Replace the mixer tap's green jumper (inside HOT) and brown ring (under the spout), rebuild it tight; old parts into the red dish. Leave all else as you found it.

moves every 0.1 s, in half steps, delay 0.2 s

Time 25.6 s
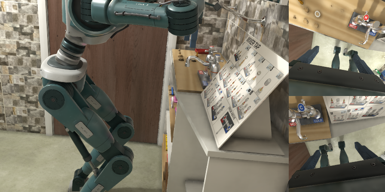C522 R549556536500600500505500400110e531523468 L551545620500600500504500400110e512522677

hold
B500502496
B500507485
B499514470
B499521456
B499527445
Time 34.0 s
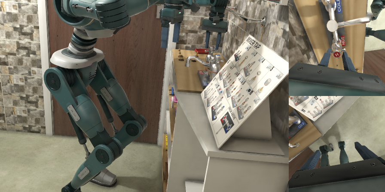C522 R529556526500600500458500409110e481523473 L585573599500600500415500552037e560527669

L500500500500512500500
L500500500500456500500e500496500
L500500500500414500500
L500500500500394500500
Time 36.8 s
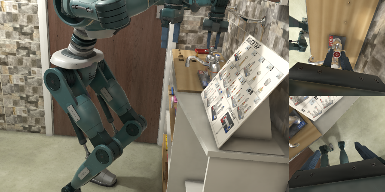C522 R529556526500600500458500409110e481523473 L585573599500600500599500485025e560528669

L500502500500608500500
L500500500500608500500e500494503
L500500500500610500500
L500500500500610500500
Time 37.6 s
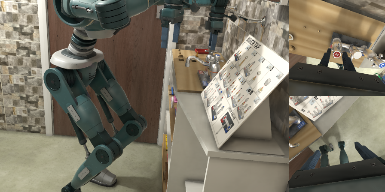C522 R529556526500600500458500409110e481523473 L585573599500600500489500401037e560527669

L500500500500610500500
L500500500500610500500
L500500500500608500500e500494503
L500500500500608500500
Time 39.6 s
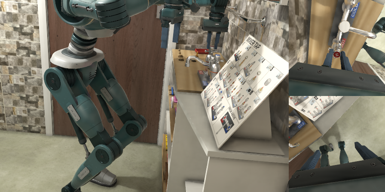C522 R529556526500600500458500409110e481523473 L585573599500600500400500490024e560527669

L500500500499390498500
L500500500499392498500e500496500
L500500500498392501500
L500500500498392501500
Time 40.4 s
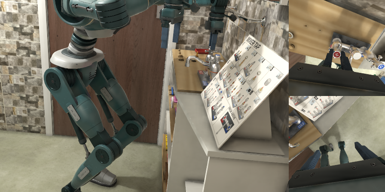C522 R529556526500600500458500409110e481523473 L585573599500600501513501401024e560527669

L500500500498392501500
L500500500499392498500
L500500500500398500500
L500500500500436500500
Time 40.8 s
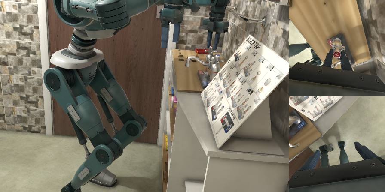C522 R529556526500600500458500409110e481523473 L585573599500600500580500440024e560527669

L500500500499476498500
hold
hold
L500500500500544500515e500494500
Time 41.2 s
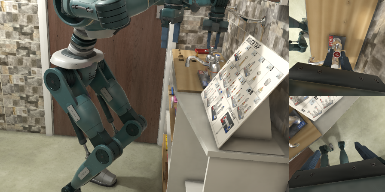C522 R529556526500600500458500409110e481523473 L585573599500600500599500484024e560528669

L500500500500590500512
L500500500500608500500
L500500500502610499500
L500500500502610499500e500494503
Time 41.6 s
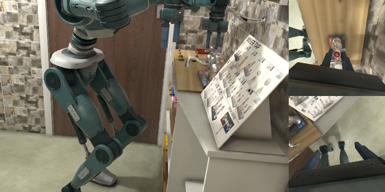C522 R529556526500600500458500409110e481522473 L586573599500600500589500455034e560527669

L500500500500610500500
L500498500500608500500
L500498500500608500500
L500500500500608500500
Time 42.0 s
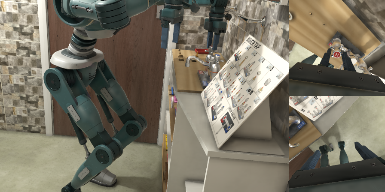C522 R529556526500600500458500409110e481523473 L585573599500600500528500404036e560527669

L500502500502608499500e502494496
L500502500502608499500
L500500500500610500500
L500500500501610502500
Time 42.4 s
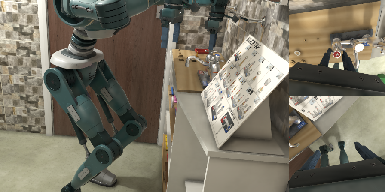C522 R529556526500600500458500409110e481523473 L585573599500600500452500413036e560527669

L500500500502610499500
L500500500502610499500e500496500
L500500500500610500500
L500500500500608500500
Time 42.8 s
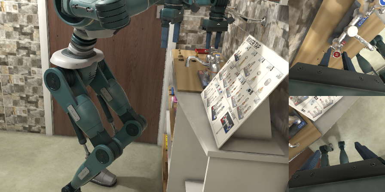C522 R529556526500600500458500409110e481523473 L585573598500600500403500475036e560527669

L500500500500608500500
L500500500502608499500e502494499
L500500500502602499478
L500500500500564500500
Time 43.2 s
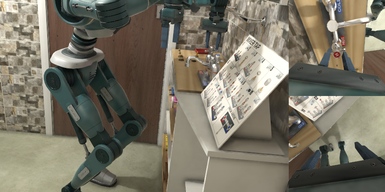C522 R529556526500600500458500409110e481523473 L586573599500600500415500552036e560527669

L500498500500514500500
L500500500500456500500
L500500500500412500500
L500500500500394500500
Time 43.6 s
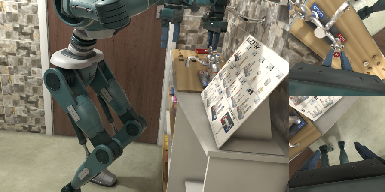C522 R529556526500600500458500409110e481523473 L585573599500600500447500585024e560526669

L500500500500392500500e500496500
L500500500498392501500
L500500500498392501500
L500500500500390500500
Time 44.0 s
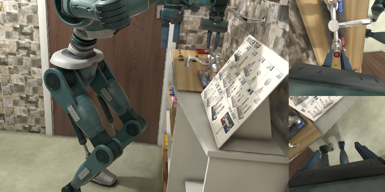C522 R529556526500600500458500409110e481523473 L585573599500600500402500520024e560526669

L500500500500392500500e500496503
L500500500500392500500
L500500500500392500500
L500500500499392498500
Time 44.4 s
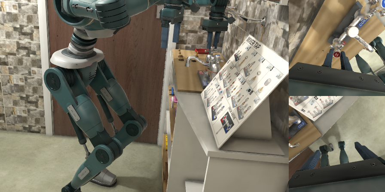C522 R529556526500600500458500409110e481523473 L586573599500600500412500452024e560527669

L500500500499392498500
L500500500498390501500e500498500
L500500500498390501500
L500500500499392498500
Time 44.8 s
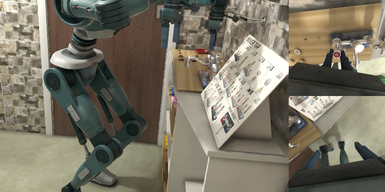C522 R529556526500600500458500409110e481523473 L586573599500600500473500404024e560527669

L500500500499392498500e500500500
L500500500499392498500
L500500500499390498500
L500500500499390498500e500496503
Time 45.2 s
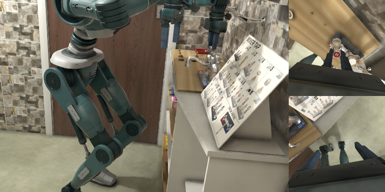C522 R529556526500600500458500409110e481523473 L586573599500600501550500413024e560527669

L500500500499398498500
L500500500499436498500
L500500500499476498500
hold
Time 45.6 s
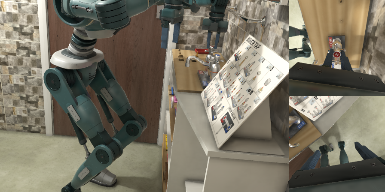C522 R529556526500600500458500409110e481523473 L585573599500600501597500474024e560527669

hold
L500500500500546500515
L500500500500590500512
L500500500500608500500
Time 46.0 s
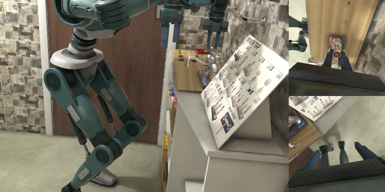C522 R529556526500600500458500409110e481523473 L585573599500600500599500485024e560527669

L502500499500610500500e500496500
L502500499500610500500
L500500500500610500500
L498502501500610500500
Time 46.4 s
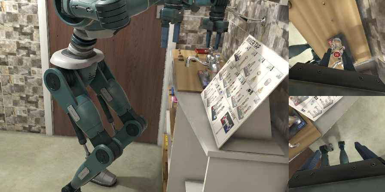C522 R529556526500600500458500409110e481523473 L586573599500600500564500423036e560527669

L500500500500608500500e500494503
L500500500500608500500
L500500500500610500500
L500500500500610500500
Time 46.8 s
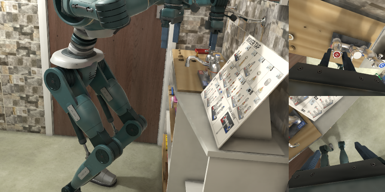C522 R529556526500600500458500409110e481523473 L585573599500600500489500401036e560527669

L500500500502608499500
L500500500502608499500e500496500
L500500500500608500500
L500500500500608500500
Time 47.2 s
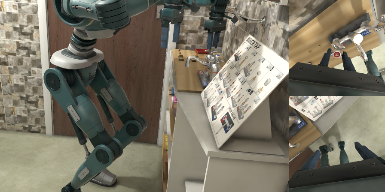C522 R529556526500600500458500409110e481523473 L586573599500600500421500439036e560527669

L500500500500608500500
L500500500502610499500e502496496
L500500500502610499500
L500500500500610500500
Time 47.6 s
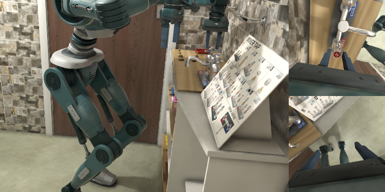C522 R529556526500600500458500409110e481523473 L586573599500600500401500515036e560527669

L500500500500600500478
L500500500500560500500
L500500500500514500500
L500500500500458500500e502492499
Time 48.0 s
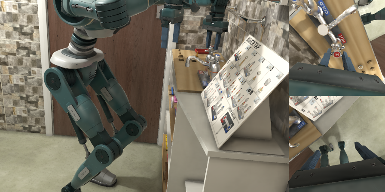C522 R529556526500600500458500409110e481523473 L586573599500600500440500580032e560527669

L500500500500414500500
L500500500500394500500
L500500500500392500500
L500500500500390500500
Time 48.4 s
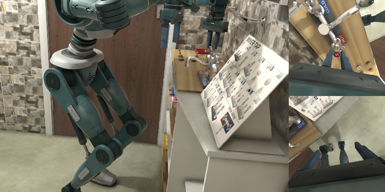C522 R529556526500600500458500409110e481523473 L586573599500600500424500565024e560526669

L500500500500390500500e500498500
L500500500498392501500
L500500500498392501500
L500500500500390500500e500500500
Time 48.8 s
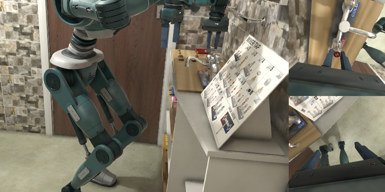C522 R529556526500600500458500409110e481523473 L585573599500600500400500490024e560527669

L500500500500390500500
L500500500500392500500
L500500500500392500500e500496503
L500500500500392500500
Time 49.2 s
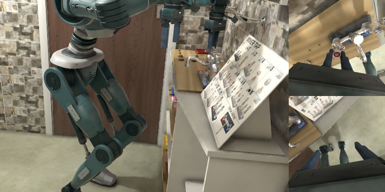C522 R529556526500600500458500409110e481523473 L585573599500600500438500422024e560527669

L500500500500392500500
L500500500500392500500
L500500500499392498500
L500500500499392498500e500498500
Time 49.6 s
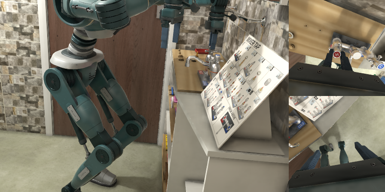C522 R529556526500600500458500409110e481523473 L585573599500600500513500401024e560527669

L500500500500390500500
L500500500498392501500
L500500500500398500500e500500500
L500500500500434500500
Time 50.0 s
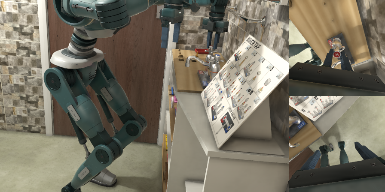C522 R529556526500600500458500409110e481523473 L585573599500600500580500440024e560527669

hold
hold
hold
L500500500500546500514
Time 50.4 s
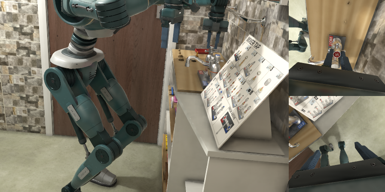C522 R529556526500600500458500409110e481523473 L585573599500600500599500485024e560527669

L500500500500594500512
L500500500500612500500e500494503
L500500500500614500500
L500500500500614500500
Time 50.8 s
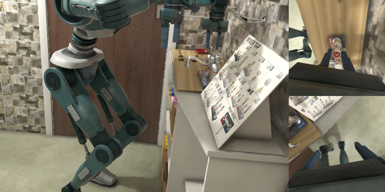C522 R529556526500600500458500409110e481523473 L585573599500600500588500453036e560527669

L500500500500614500500
L500500500500614500500
L500500500500612500500e500496500
L500500500500612500500
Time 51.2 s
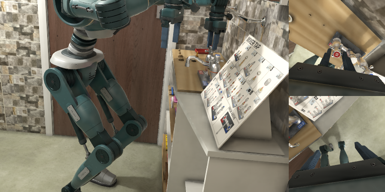C522 R529556526500600500458500409110e481523473 L585573599500600500524500403036e560527669

L501500502502604499478
L501500502502566499500
L500500500500514500500
L500498500500454500500
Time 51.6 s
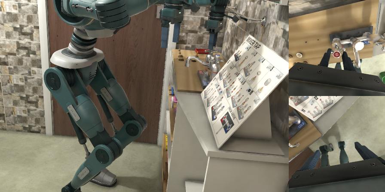C522 R529556526500600500458500409110e481523473 L586573599500600500447500416034e560527669

L500498500500410500500e502494499
L500498500500392500500
L500496500498388501500
L500496500498388501500
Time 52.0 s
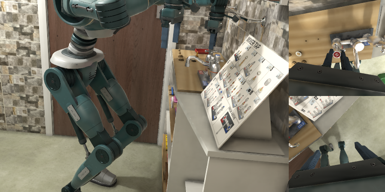C522 R529556526500600500458500409110e481523473 L586573599500600500467500405025e560527669

L500496500499388498500e500496500
L500494500499388498500
L500494500499386498500
L500494500499386498500
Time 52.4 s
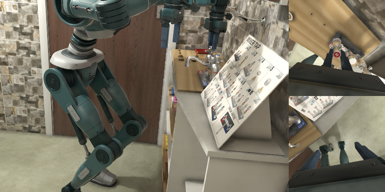C522 R529556526500600500458500409110e481523473 L586573599500600501547500412025e560527669

L500496500500394500500e502492499
L500500500498434501500
L500500500500476500500
L500500500500496500500
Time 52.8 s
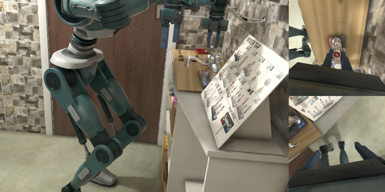C522 R529556526500600500458500409110e481523473 L586572599500600500597500474024e560526669

hold
L498496501500502500500
L499480508500512500500
L500466521500522500500
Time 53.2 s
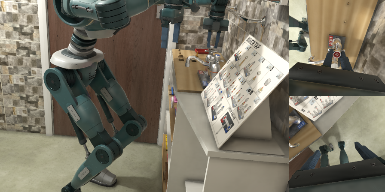C522 R529556526500600500458500409110e481523473 L586572599500600500599500484024e560526669

L498476544500530500500
L496502564500532500500
L497540574500532500500
L497572571501534502500
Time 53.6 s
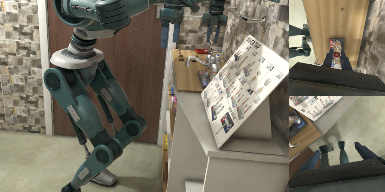C522 R529556526500600500458500409110e481523473 L585567605500600500595500468024e558524673

L497596558501534502500
L499604543500534500500
L500608528500534500500
L500606518502532499500e492524506
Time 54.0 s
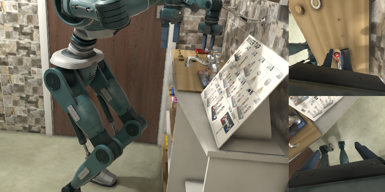C522 R529556526500600500458500409110e481523473 L585584619500600500584500446024e552529685

L499588508502528499500
L500564503500522500500
L498534501
hold
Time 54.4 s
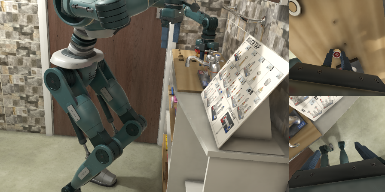C522 R529556526500600500458500409110e481523473 L585604622500600501570501428024e550535687

L500502500500500500500
hold
L500502500500500500514
L500502500499500498512
L500500500
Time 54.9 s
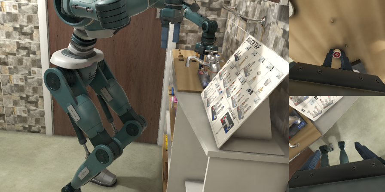C522 R529556526500600500458500409110e481523473 L585607622500600500567500426024e550536687

L500498500500500500500
hold
hold
L500476500
L500452500500500500526
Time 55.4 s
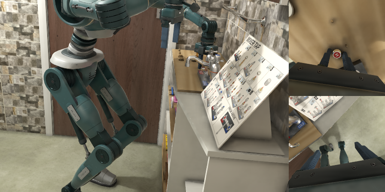C522 R529556526500600500458500409110e481523473 L585607622500600500567500426036e550537687

L502426499
L500410497500502500500
L499402490
L499404483500502500500e511470488
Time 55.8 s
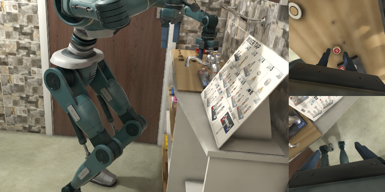C522 R529556526500600500458500409110e481523473 L585598622500600500567500426045e549534688

L501408473501502502500e519468476
L503414461e526470465
L502428443500502500500
L503446429500504500500
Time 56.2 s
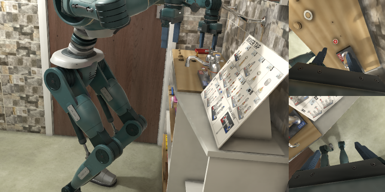C522 R529556526500600500458500409110e481523473 L585577619500600500566500425062e551528686

L502474425
L502500431
L501522455
L502530477500502500500
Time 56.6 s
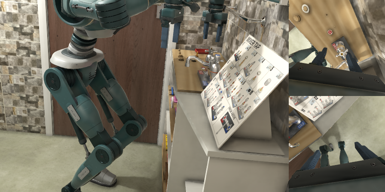C522 R529556526500600500458500409110e481523473 L585565605500600500564500424062e558524674

L502520493
hold
hold
hold
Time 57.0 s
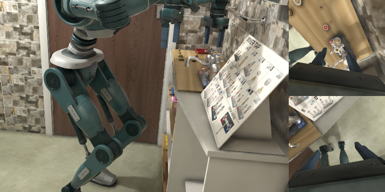C522 R529556526500600500458500409110e481523473 L585570598500600501564501423062e560525668

L500520503497494500500
L500540503497490500500
L500560503
L500568500
L500560500e498516501
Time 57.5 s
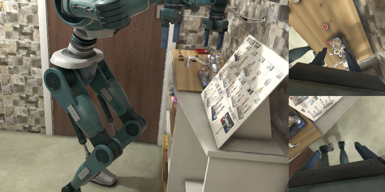C522 R529556526500600500458500409110e481523473 L585574599500600499567499425062e560527670

L500544500
L500522500
hold
hold
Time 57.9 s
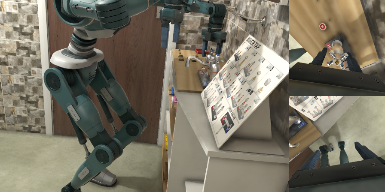C522 R529556526500600500458500409110e481523473 L585586599500600499567499426062e559531670

L500500500500500500467
hold
hold
hold
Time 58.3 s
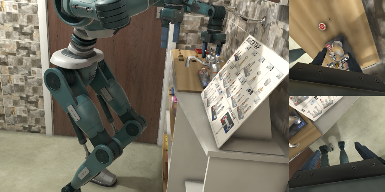C522 R529556526500600500458500409110e481523473 L585587599500600499567499426059e559532670

hold
hold
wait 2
L499474498
L499448498500498500500
